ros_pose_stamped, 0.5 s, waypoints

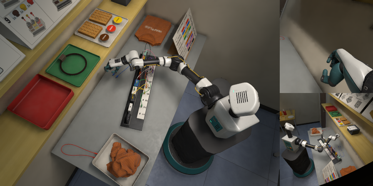R 545 -674 222, 52 -5 -85, 82 -24 51, 13, tips 17 27 106, 17 67 108, 6 43 74, -10 40 66, -22 39 59. Base. Camera 670 88 1352, -21 -40 -89, -91 42 2
pose: {position: {x: 0.5455, y: -0.6739, z: 0.2219}, orientation: {x: 0.763, y: 0.587, z: 0.198, w: 0.184}}
gripper: {position: 0.0133}
thumb: {thumb_x: 0.0172, thumb_y: 0.0269, thumb_z: 0.1064}
index: {index_x: 0.0172, index_y: 0.0671, index_z: 0.1076}
middle: {middle_x: 0.0060, middle_y: 0.0433, middle_z: 0.0742}
ring: {ring_x: -0.0099, ring_y: 0.0402, ring_z: 0.0658}
little: {little_x: -0.0218, little_y: 0.0394, little_z: 0.0592}
base: {forward: 0.0000, left: 0.0000, turn_left: 0.000}

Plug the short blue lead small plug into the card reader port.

pose: {position: {x: 0.5463, y: -0.6751, z: 0.2201}, orientation: {x: 0.763, y: 0.587, z: 0.198, w: 0.184}}
thumb: {thumb_x: 0.0172, thumb_y: 0.0268, thumb_z: 0.1064}
index: {index_x: 0.0172, index_y: 0.0670, index_z: 0.1075}
middle: {middle_x: 0.0060, middle_y: 0.0437, middle_z: 0.0739}
ring: {ring_x: -0.0099, ring_y: 0.0401, ring_z: 0.0658}
little: {little_x: -0.0216, little_y: 0.0394, little_z: 0.0593}
base: {forward: 0.0049, left: -0.0064, turn_left: 0.002}
